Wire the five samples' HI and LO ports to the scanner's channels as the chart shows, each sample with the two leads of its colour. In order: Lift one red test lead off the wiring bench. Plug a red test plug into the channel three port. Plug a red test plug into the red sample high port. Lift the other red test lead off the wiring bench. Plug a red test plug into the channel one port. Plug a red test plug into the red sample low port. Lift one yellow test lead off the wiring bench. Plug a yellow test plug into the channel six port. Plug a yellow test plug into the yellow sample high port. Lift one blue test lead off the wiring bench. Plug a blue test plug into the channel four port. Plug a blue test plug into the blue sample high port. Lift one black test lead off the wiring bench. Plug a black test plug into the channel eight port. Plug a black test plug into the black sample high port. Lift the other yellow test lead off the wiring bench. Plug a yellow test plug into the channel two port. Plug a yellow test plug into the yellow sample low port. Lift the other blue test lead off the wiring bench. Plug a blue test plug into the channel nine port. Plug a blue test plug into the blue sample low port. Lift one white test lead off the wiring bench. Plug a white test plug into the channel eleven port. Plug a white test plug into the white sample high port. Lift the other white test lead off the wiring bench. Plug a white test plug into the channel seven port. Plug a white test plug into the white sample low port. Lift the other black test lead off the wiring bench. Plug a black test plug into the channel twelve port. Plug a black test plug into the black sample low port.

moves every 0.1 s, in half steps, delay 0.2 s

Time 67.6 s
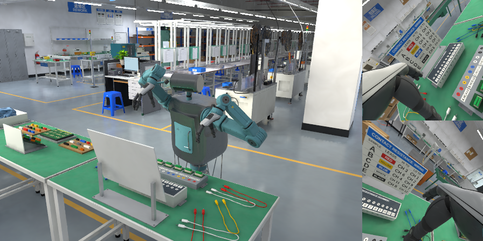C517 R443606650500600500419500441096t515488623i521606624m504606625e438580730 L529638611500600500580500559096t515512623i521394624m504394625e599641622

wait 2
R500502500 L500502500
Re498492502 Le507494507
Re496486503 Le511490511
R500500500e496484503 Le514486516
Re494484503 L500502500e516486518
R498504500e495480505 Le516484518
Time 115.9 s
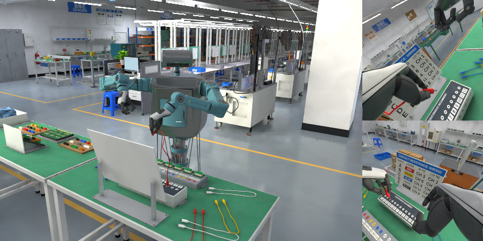C517 R424616648549587494459517411011t518528606i517565608m506543574e370587731 L461634619483599501582514556000t515463624i516443626m507456564e552609658

R500506504500494502500 L580568508484500484500
L579568510484500484500
L579566512484500484500
L579566514484500484500
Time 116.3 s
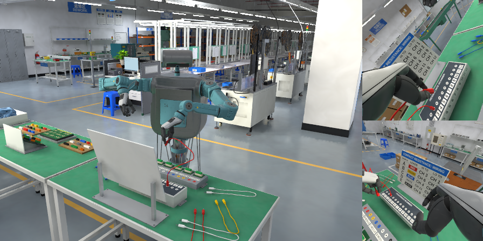C517 R424619651546588495464514408011t518528606i517565608m506543574e368588735 L476646619493599490583511555000t515463624i516443626m507456564e566614662

L579568514484500482500
L577570515482502482500
L575570513482502482500e552506537
L575572513480500481500e546506536
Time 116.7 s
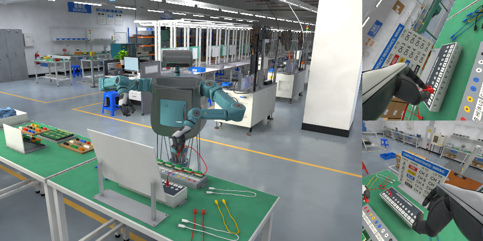C517 R424619651547588495464514408011t518528606i517565608m506543574e368588735 L495662622507597476584507553000t515463624i516443626m507456564e580618669

L571576509478500479500
L564580506476500479500
L544578489476500479500
L523574477478500479500
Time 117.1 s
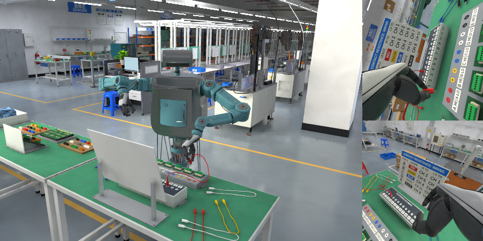C517 R424619651547588496464514408011t518528606i517565608m506543574e368588735 L511678624520590462586503552000t515463624i516443626m507456564e590620676

L500556466
L486536464495500495500
L487516476
hold
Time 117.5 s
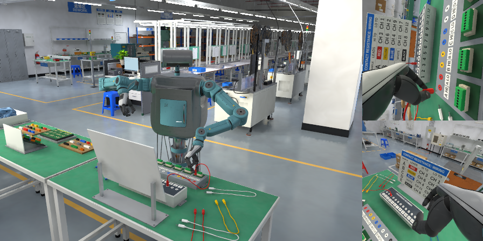C517 R424619651547588495464514408011t518528606i517565608m506543574e368588735 L516690619529582451586500551000t515463624i516443626m507456564e587627678

hold
hold
hold
hold
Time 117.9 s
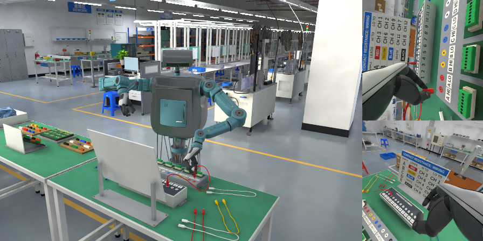C517 R424619651547588495464514408011t518528606i517565608m506543574e368588735 L514692616529582451586500551000t515463624i516443626m507456564e585629677

hold
hold
hold
hold
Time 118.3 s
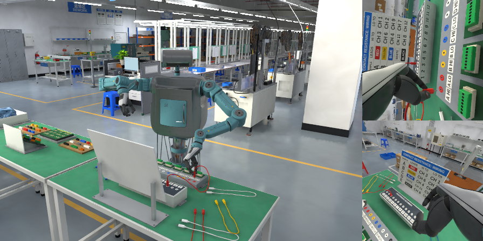C517 R424619651547588496464514408011t518528606i517565608m506543574e368588735 L514692616529582451586500551000t515463624i516443626m507456564e585629677

hold
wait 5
Lt504474489i505528487m500499499
hold
L500504500500500502500
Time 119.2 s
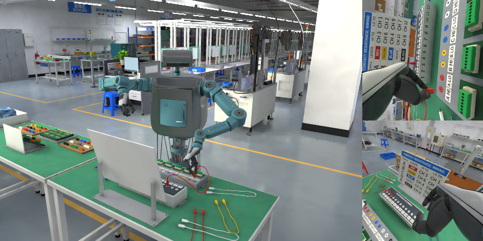C517 R424619651547588496464514408011t518528606i517565608m506543574e368588735 L514692616529582451586500551000t515463624i516443626m507456564e585629677

L502512500499500508500
L502516502499500510500
L502512502
L500508500
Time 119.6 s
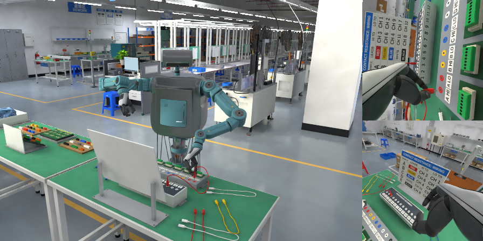C517 R424619651547588496464514408011t518528606i517565608m506543574e368588735 L514693616528582451586501551000t515463624i517443626m507455563e585629678

L500508500
L500510500
L500510500
L500508500
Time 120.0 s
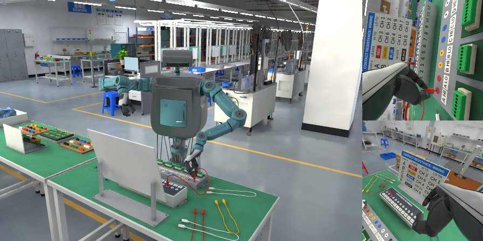C517 R424619651547588496464514408011t518528606i517565608m506543574e368588735 L514695616525583450586505551000t515463624i517443627m507455563e585630679

Lt505475489
hold
hold
hold
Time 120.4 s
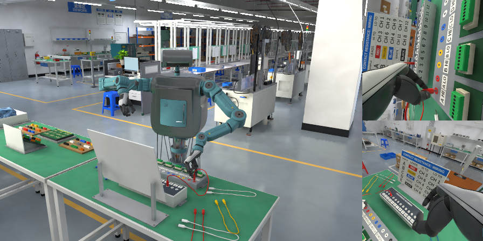C517 R424619651547588495464514408011t518528606i517565608m506543574e368588735 L514697616525583450586505551000t515463624i517443627m507455563e585631679

hold
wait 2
L502510500t506471486i506532483
L502514502t506468484i506535480
L502520504t507467484i507536480
